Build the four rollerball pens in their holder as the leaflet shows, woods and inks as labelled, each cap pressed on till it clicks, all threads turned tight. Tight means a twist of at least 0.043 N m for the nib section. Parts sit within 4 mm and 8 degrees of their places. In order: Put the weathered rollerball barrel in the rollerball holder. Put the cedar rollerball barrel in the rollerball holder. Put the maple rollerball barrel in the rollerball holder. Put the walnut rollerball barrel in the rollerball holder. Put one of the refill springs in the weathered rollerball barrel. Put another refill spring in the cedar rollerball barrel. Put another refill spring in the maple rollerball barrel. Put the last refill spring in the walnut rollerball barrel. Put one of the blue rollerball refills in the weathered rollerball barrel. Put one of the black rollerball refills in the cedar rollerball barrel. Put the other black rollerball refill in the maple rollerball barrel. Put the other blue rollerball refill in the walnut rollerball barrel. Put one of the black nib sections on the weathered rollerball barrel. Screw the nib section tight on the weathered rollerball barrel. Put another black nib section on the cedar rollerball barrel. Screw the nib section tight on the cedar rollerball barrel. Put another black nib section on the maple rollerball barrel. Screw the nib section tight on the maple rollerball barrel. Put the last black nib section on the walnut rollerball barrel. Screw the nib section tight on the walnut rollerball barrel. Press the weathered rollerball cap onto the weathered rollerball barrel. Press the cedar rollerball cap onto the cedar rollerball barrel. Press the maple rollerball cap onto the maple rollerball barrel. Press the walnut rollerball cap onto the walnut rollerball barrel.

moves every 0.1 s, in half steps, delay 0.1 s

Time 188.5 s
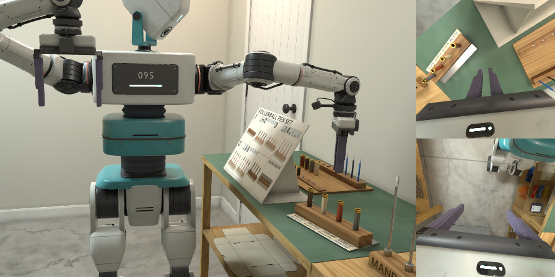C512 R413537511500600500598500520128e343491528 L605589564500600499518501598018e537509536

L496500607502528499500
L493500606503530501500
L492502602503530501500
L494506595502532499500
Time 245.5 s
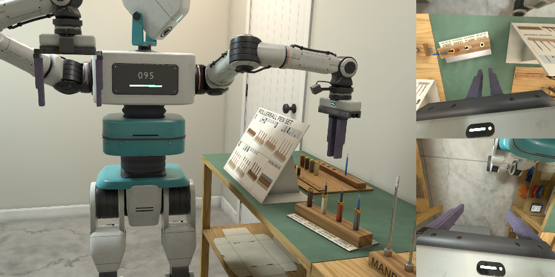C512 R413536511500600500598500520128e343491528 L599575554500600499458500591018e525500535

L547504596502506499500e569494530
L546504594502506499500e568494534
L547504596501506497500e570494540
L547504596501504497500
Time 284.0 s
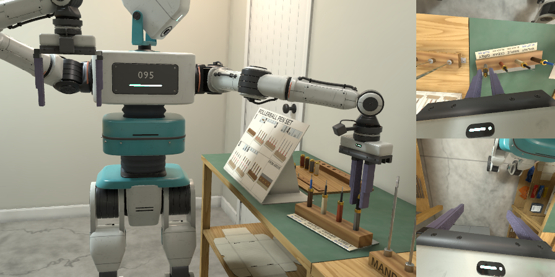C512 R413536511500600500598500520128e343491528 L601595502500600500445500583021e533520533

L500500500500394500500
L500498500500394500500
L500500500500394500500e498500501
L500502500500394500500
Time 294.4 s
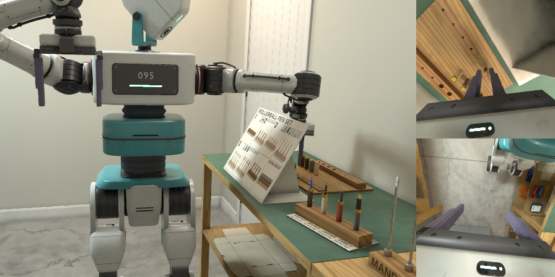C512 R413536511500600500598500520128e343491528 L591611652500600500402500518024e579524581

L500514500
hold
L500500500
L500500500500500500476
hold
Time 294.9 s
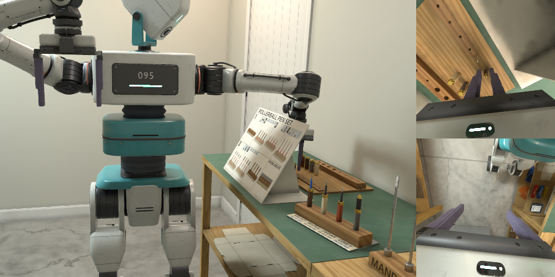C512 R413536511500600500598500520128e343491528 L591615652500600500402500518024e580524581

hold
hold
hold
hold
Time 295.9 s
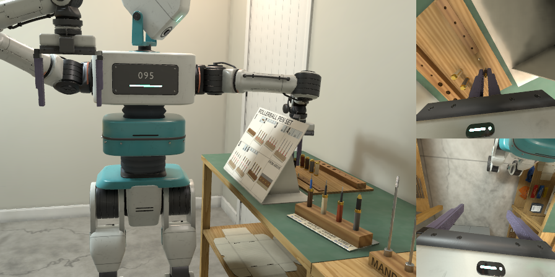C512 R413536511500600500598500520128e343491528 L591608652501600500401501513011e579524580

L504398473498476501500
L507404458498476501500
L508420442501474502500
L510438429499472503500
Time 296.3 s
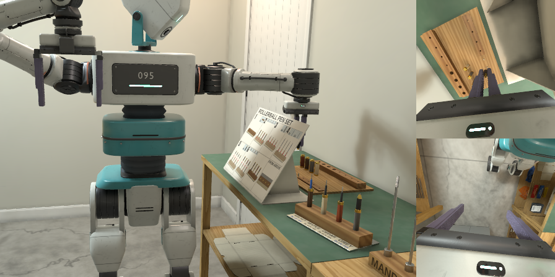C512 R413536511500600500598500520128e343491528 L593586645501600500400501494011e576521573

L513458413498470501500
L518474401498470501500
L518486395500472500500
L517492393500474500500
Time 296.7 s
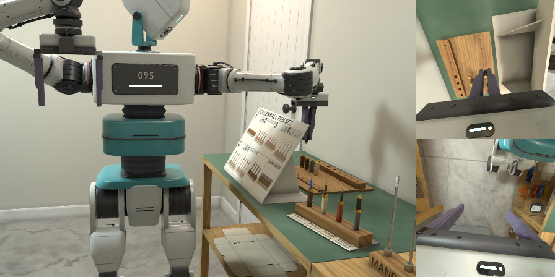C512 R413536511500600500598500520128e343491528 L595578628500600500403500475011e568520559

L517496393498476501500
L519496392498476501500e438478447
L519494392497476499500e438470453
L519492392499476498500
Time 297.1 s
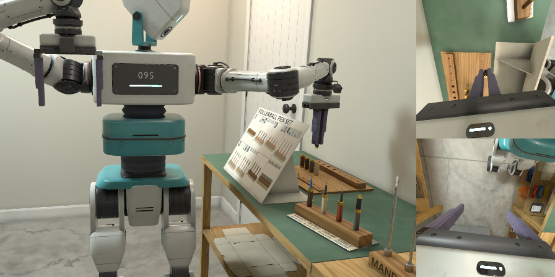C512 R413536511500600500598500520128e343491528 L599577605499600501410500457011e554519545

L516494391500476500500
L514494390498474501500
L510494391497472499500
L506494392497472499500
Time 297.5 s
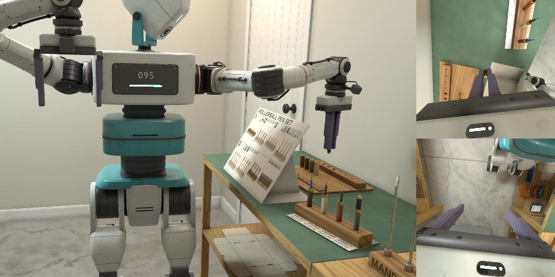C512 R413536511500600500598500520128e343491528 L603575578500600501421500438011e542519538

L500494392500474500500
L496494392500478500500
L489494390497480499500
L483494392497478499500e458492487
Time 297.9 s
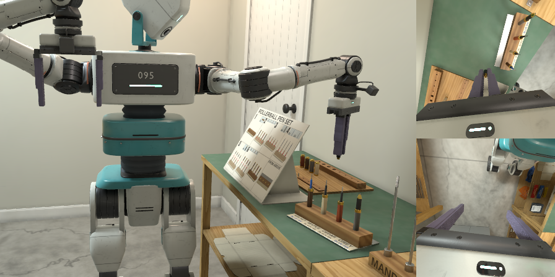C512 R413536511500600500598500520128e343491528 L603574554500600501434501425011e533520533

L479494393498478501500e461488490
L475494394498476501500
L472498398500472500500
L474504403499472498500
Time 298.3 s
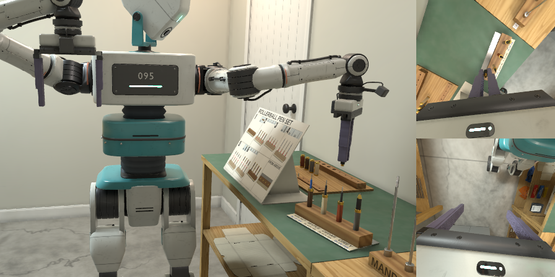C512 R413537511500600500598500520128e343491528 L598573533500600500446500416011e525518531

L480518427497484499500
L487528454498494501500
L494528477
L500518494
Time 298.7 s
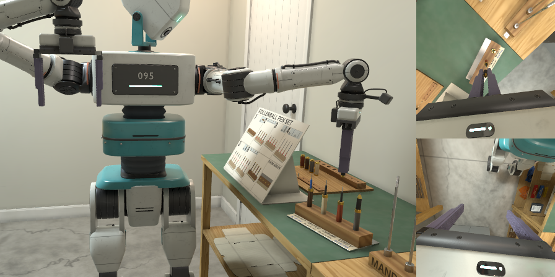C512 R413536511500600500598500520128e343491528 L593577516500600501458501409011e521521530

L500510500
L501506502
hold
hold
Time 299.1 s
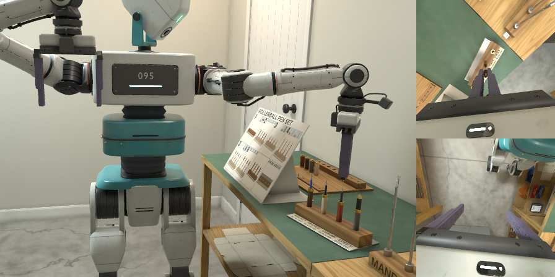C512 R413536511500600500598500520128e343491528 L594579516500600500458500409011e521522530

L500500500
hold
L500502500
L500514500
L501526502
L501534502
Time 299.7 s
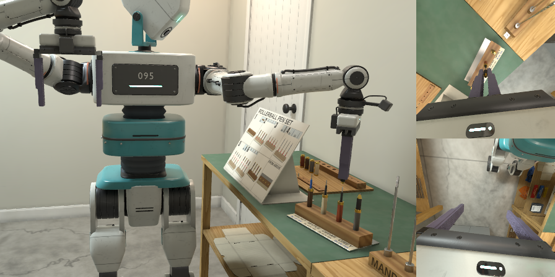C512 R413536511500600500598500520128e343491528 L594581516500600500458500409011e521523530

L502538499
L500544500
L500544500e498516501
L500538500
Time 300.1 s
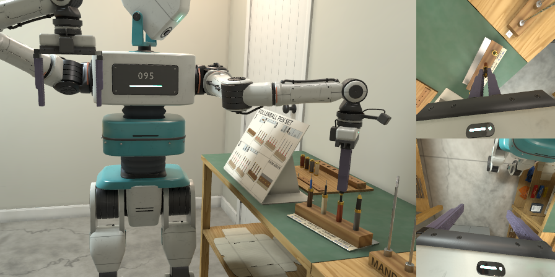C512 R413536511500600500598500520128e343491528 L594590516500600500458500409011e521527530

L500526500
L500514500
hold
L500506500500500500500
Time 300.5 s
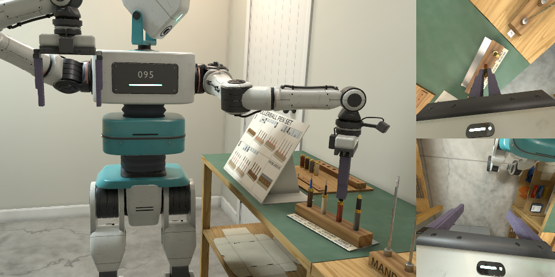C512 R413537511500600500598500520128e343491528 L594594516500600500458500409011e520529530

hold
L500506500500508500500
L500506500500546500500
L500506500500586500500
L500506500500602500500
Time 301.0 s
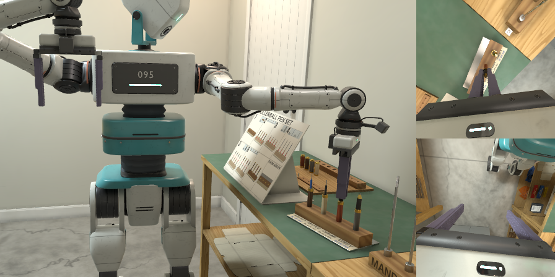C512 R413537511500600500598500520128e343491528 L594594516500600500445500417011e520530530

L500506500500606500500e502502499
L500506500500608500500
L500506500500608500500
L500506500500608500500
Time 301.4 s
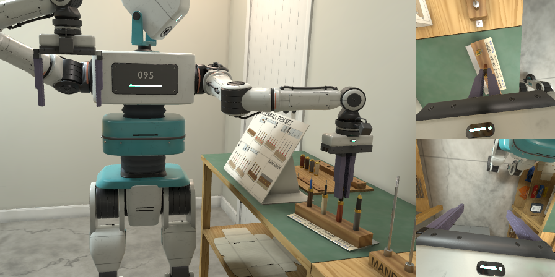C512 R413537511500600500598500520128e343491528 L594594516500600500402500481011e520531530

L500506500500608500500
L500506500500608500500e498504501
L500506500502608499500
L500506500502608499500
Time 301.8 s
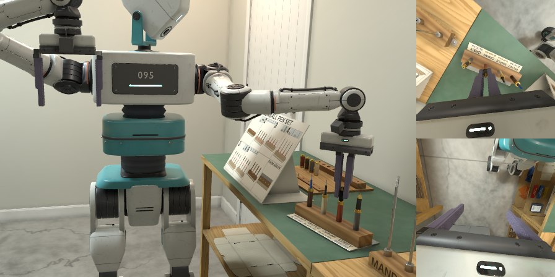C512 R413536511500600500598500520128e343491528 L594594516500600499413501550011e520532531

L500506500500608500500
L503506501500606500500
L502506499502606499500e503508501
L500506500502608499500
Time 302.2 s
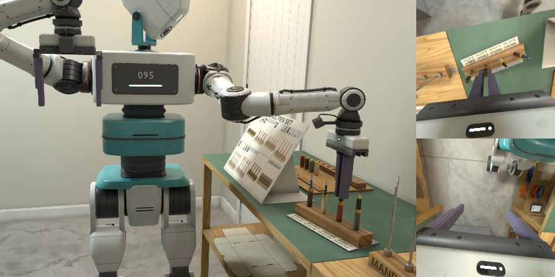C512 R413536511500600500598500520128e343491528 L594594516500600499476501597011e520535531

L500506500500608500500
L500506500500608500500
L500506500500608500500e503508501
L500506500500608500500
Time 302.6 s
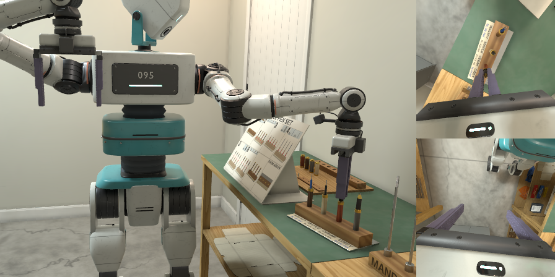C512 R413536511500600500598500520128e343491528 L594594516500600500562500578011e521537531

L500506500502608499500
L500506500502608499500
L500506500500608500500
L500506500500608500500e503512503
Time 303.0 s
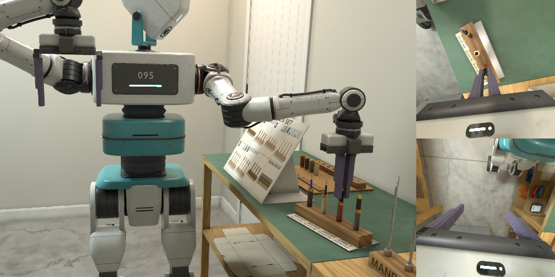C512 R413536511500600500598500520128e343491528 L594594516500600500600500508011e521539532

L500506500500608500500
L500506500500608500500
L500506500500606500500
L500506500500606500500e501514504
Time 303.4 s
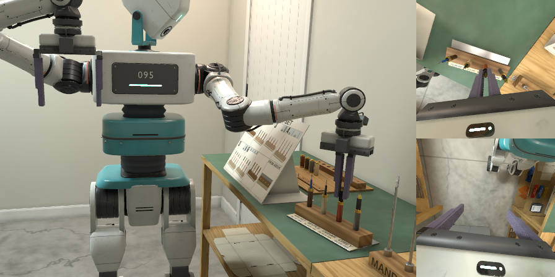C512 R413536511500600500598500520128e343491528 L594594516500600500575500433011e522542533

L500506500500600500510
L500506500500564500500
hold
hold
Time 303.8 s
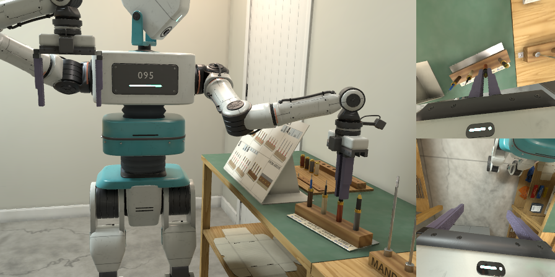C512 R413536511500600500598500520128e343491528 L594595516500600500517500402021e523545534

L500498500500494500500
L500498500500456500500
L500498500500414500500
L499498498500396500500e496480493
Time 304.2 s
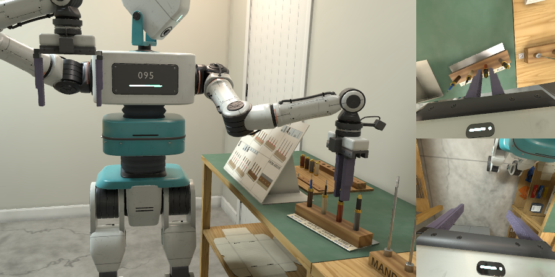C512 R413536511500600500598500520128e343491528 L594595516500600500530500405021e523545534

L499496498500394500500
L500496500500394500500
L501498502500394500500
L500498500500394500500e498482494
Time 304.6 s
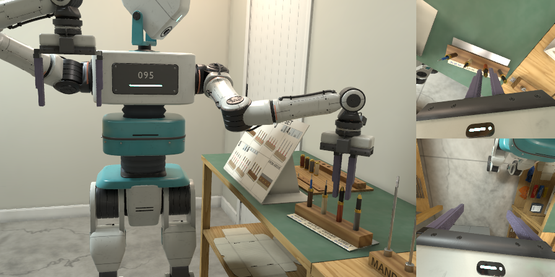C512 R413536511500600500598500520128e343491528 L594594516500600500589500455021e522541532

L500498500501394502500
L500500500500394500500
L500500500500392500500
L500500500500392500500
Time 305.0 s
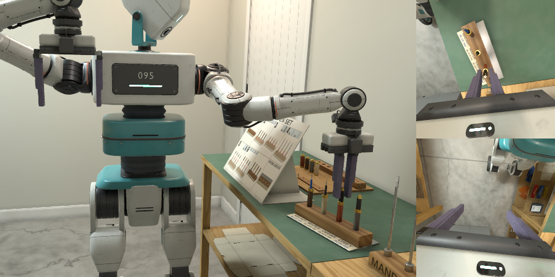C512 R413536511500600500598500520128e343491528 L594594516500600500594500534021e521538532

L500500500500394500500e499482496
L500500500500394500500
L500500500500394500500
L500500500500394500500
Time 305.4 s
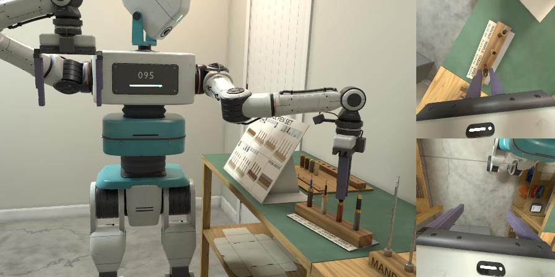C512 R413536511500600500598500520128e343491528 L594594516500600500540500592021e521535531

L500500500500394500500
L500500500500394500500
L500500500498394501500e499488498
L500500500498392501500
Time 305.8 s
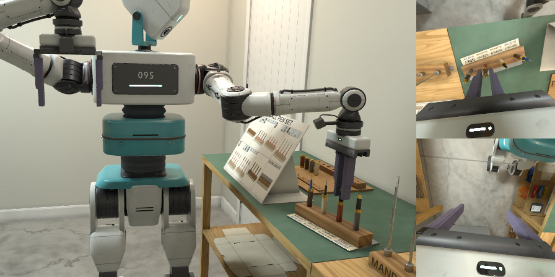C512 R413536511500600500598500520128e343491528 L594594516500600500470500595021e521534531

L500500500500392500500
L500500500500394500500
L500500500500394500500e497490499
L500500500500394500500
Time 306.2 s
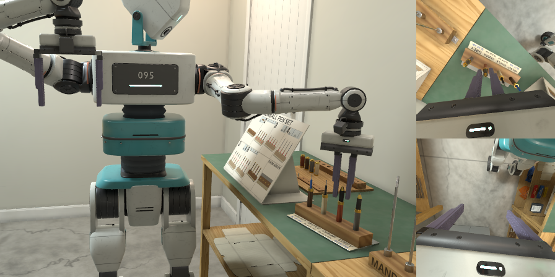C512 R413536511500600500598500520128e343491528 L594594516500600500406500534021e520532531

L500500500500394500500
L500500500500394500500
L500500500500394500500
L500500500500394500500e497490499
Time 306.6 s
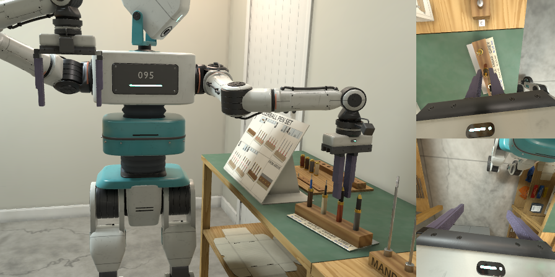C512 R413536511500600500598500520128e343491528 L594594516500600500410500455021e520531530

L500500500500400500500
L500498500500438500500
L500500500500478500500
hold
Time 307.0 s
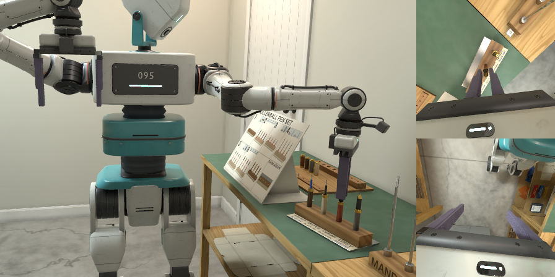C512 R413536511500600500598500520128e343491528 L594594516500600500458500409021e520529530

L500500500500502500479
hold
hold
hold
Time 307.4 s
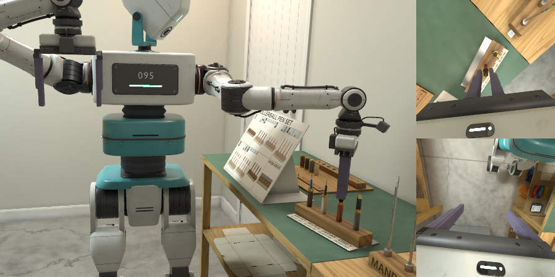C512 R413536511500600500598500520128e343491528 L594594516500600500459500409021e520529530

hold
hold
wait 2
L500504500502514499500
L500508500502534499500
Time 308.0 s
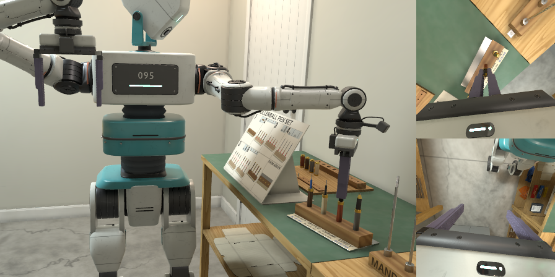C512 R413536511500600500598500520128e343491528 L594594516500600500458500409011e520529530

L500508500500564500500
L500508500500592500500e500504500
L500508500500602500500e500504500
L500508500500604500500e500504500
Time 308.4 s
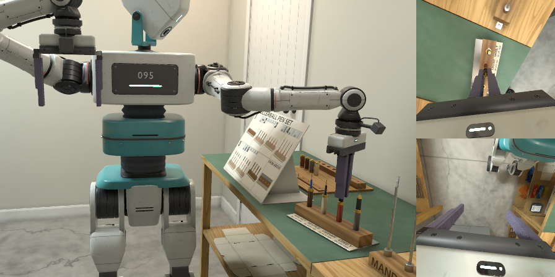C512 R413536511500600500598500520128e343491528 L594594516500600500429500430011e520530530

L500508500500606500500
L500508500500606500500
L500508500500604500500
L500508500500604500500
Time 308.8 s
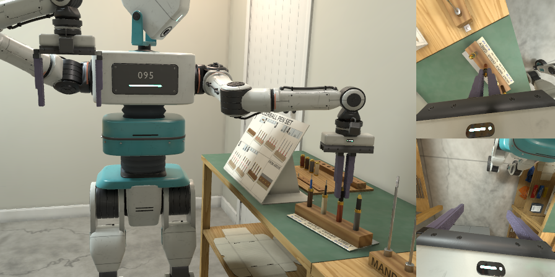C512 R413537511500600500598500520128e343491528 L594594516500600500401500511011e520531530

L500508500502604499500
L500508500503606501500e503506501
L500508500501606502500
L500508500500604500500
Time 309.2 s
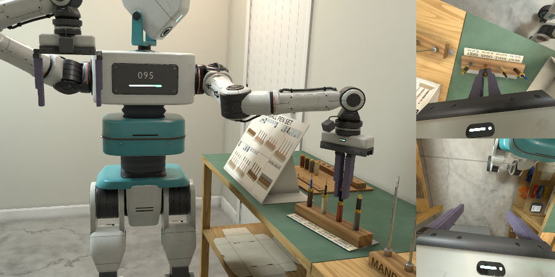C512 R413536511500600500598500520128e343491528 L594594516501600500430501572011e520533531

L500508500500604500500
L500508500502606499500
L500508500500606500500e503508501
L500508500501604502500e501504502
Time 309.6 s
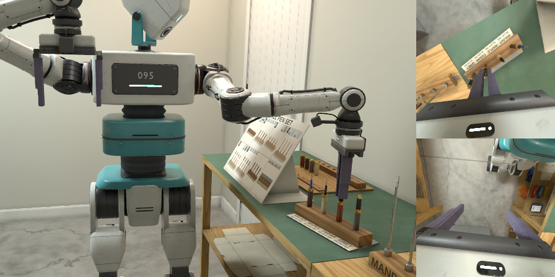C512 R413536511500600500598500520128e343491528 L594594516500600500512500599011e521535531

L500508500502604499500
L500508500502604499500
L500508500500604500500
L500508500500606500500
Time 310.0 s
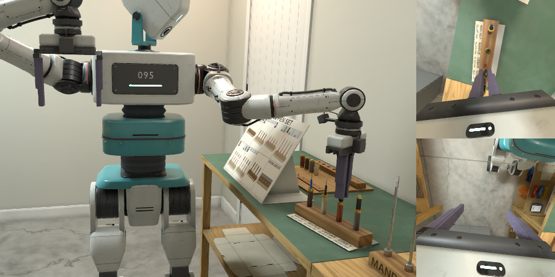C512 R413536511500600500598500520128e343491528 L594594516500600500579500561011e521537531

L500508500500606500500e503514503
L500508500500604500500e505512503
L500508500502604499500e503514503
L500508500502606499500e503514503
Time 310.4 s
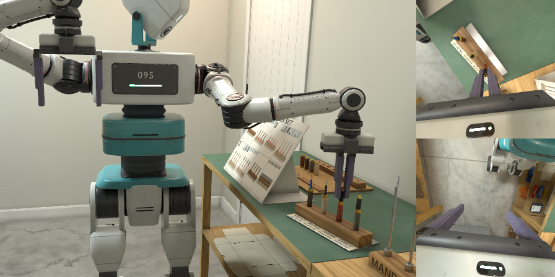C512 R413537511500600500598500520128e343491528 L594594516500600499599500487011e522540532

L500508500500606500500
L500508500500604500500
L500508500500604500500
L500508500500598500510
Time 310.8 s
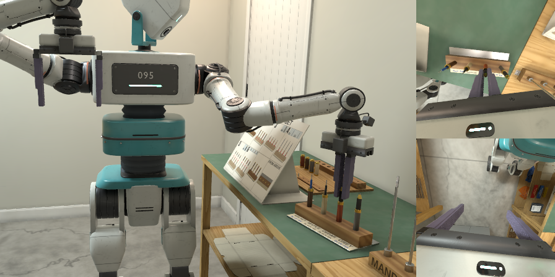C512 R413537511500600500598500520128e343491528 L594594516500600500567500426011e522543533

L502508499500562500500
hold
L500502500500504500500
L498498501500494500500e497492497
